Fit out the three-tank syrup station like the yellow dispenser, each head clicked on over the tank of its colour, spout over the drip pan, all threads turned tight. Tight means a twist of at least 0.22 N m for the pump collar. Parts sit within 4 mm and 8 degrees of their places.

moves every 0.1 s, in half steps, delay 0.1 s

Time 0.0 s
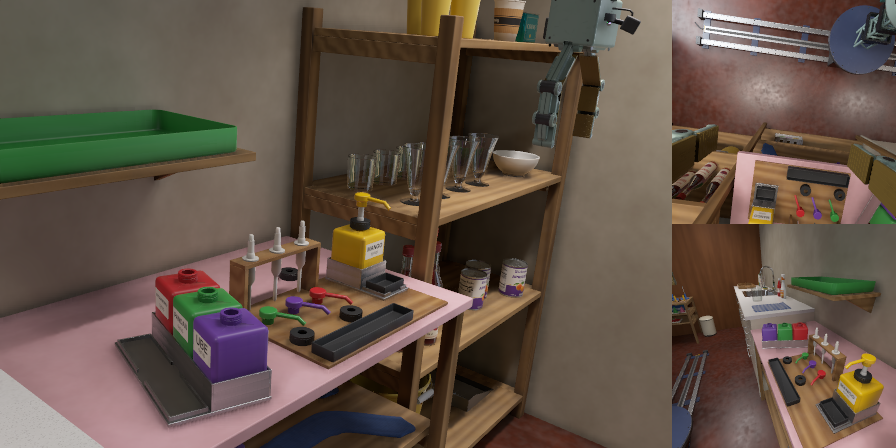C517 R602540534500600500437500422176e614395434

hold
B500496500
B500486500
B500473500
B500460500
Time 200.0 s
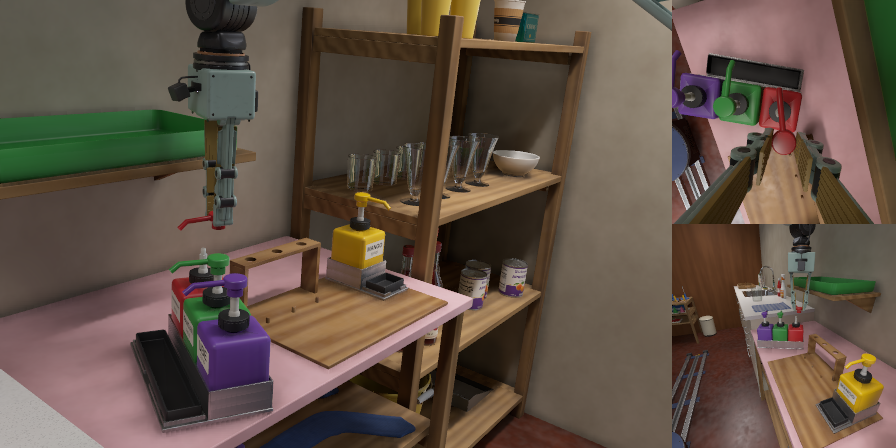C517 R453578523501600501460499592034e542443464

R484534482499522502500
R494542495
R500526500
hold
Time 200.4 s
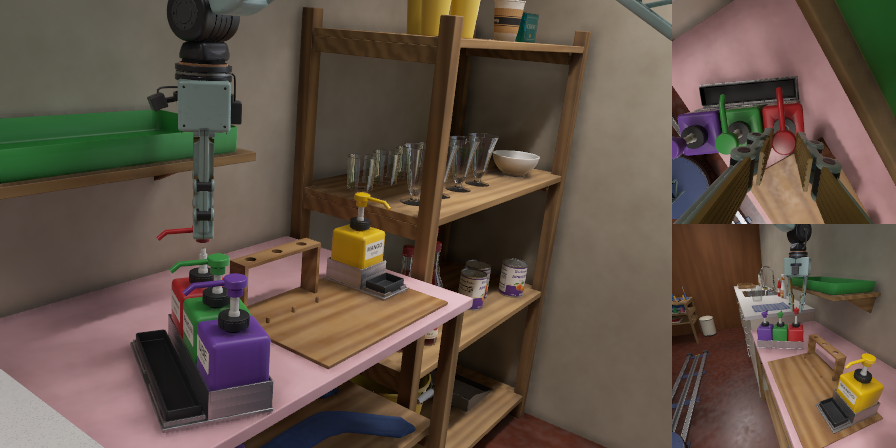C517 R449584518501600500479500598034e538447462

hold
hold
R500506500
R501510498
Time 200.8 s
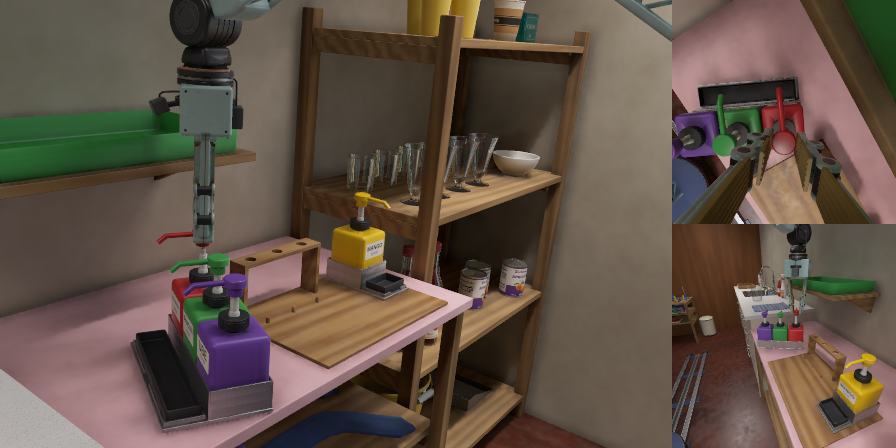C517 R449585519500600500479500598034e538447462

R501514498
R500514500
hold
hold
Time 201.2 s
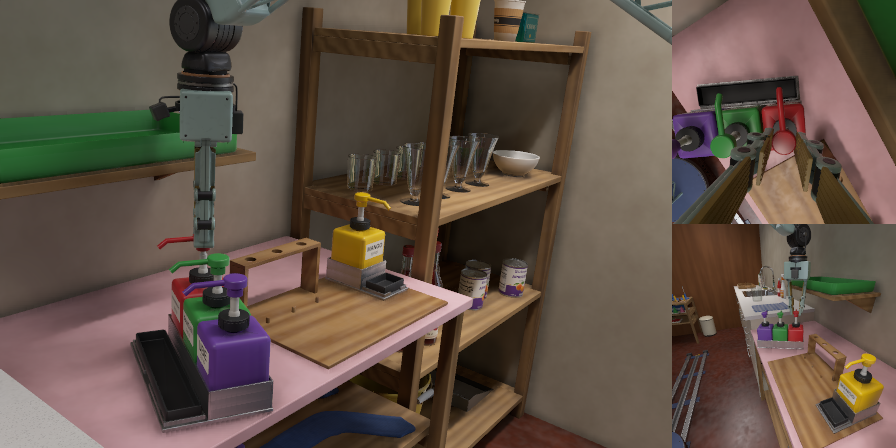C517 R449587518500600500478500598034e538448463

hold
R498512499
R498520499
R498526499
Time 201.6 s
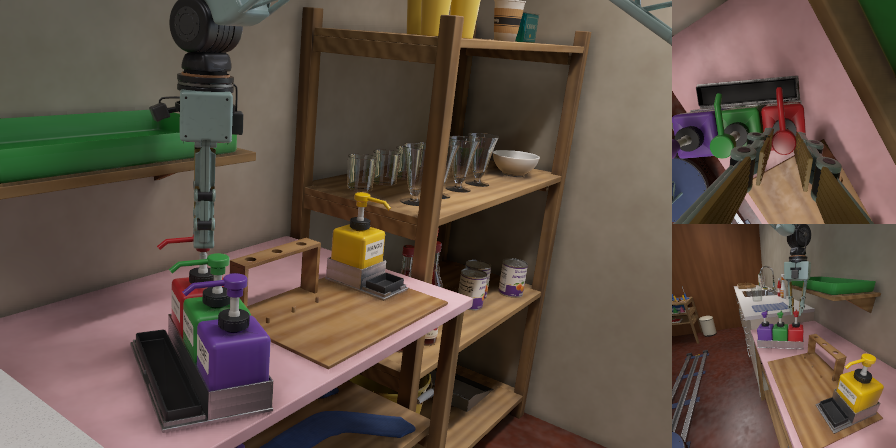C517 R449587518500600500478500598034e537448463

R498528499
R498530499
hold
hold
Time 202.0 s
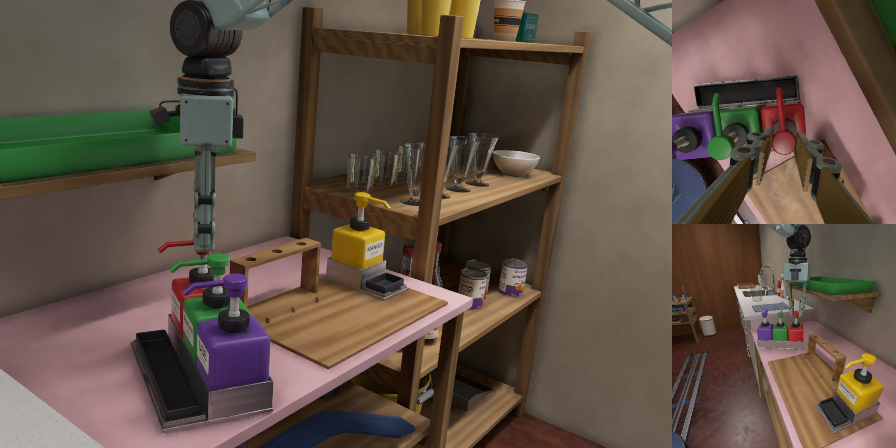C517 R449589518500600501479499598034e537449463

R498508499
R498498499
R498496499
hold
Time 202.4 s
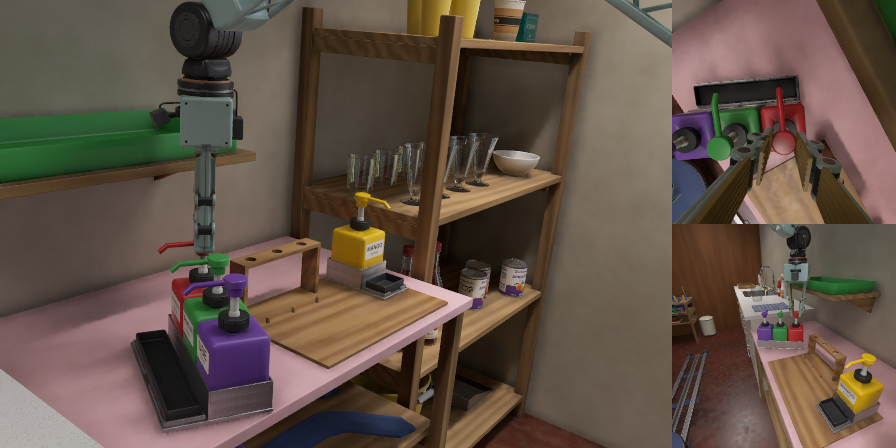C517 R449589518500600501479500598033e537448463

hold
R498496499500500500516
hold
hold
hold
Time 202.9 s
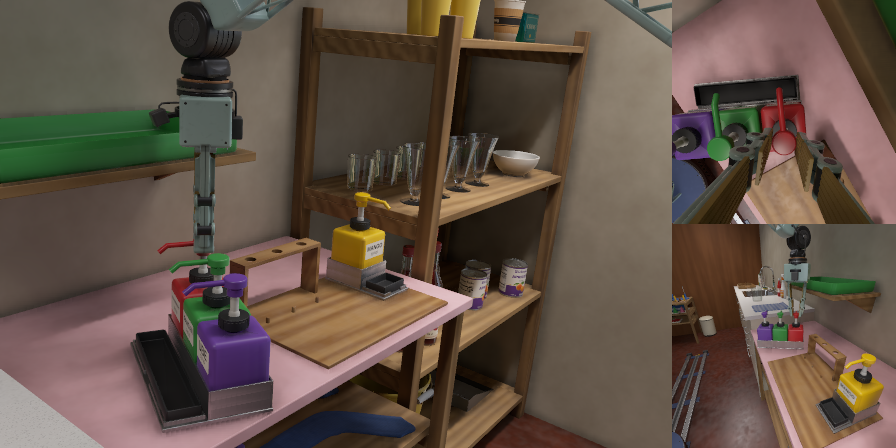C517 R449589518500600501478499598041e537448463

hold
hold
R500484500
R501456498
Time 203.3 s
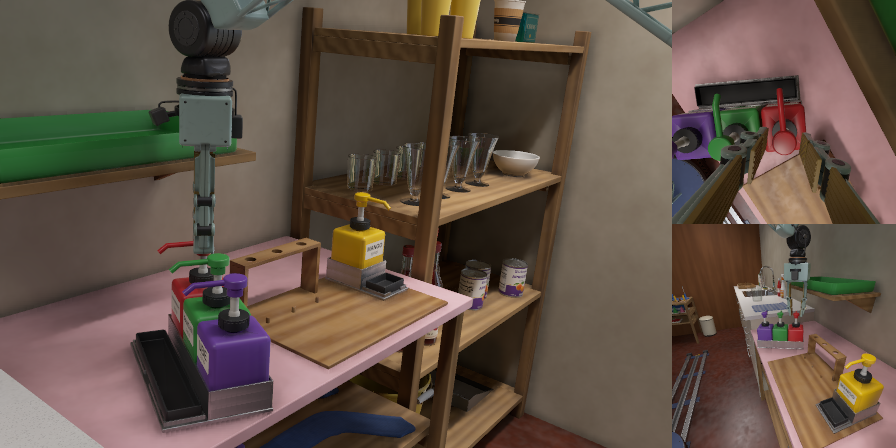C517 R449588518500600500478500598050e537448463

R514438486
R536438465
R555452447
R568462434498500499500
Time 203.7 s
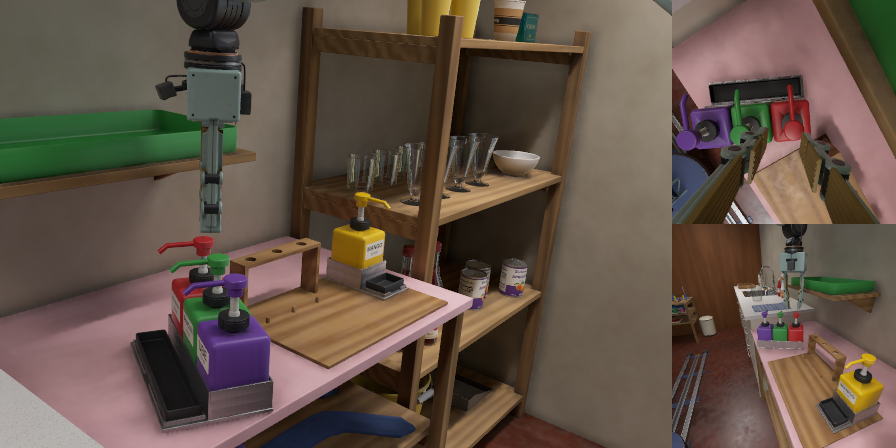C517 R455575512499600501478499598050e545435457

R574472426
R577474426
R577474426
R577474426
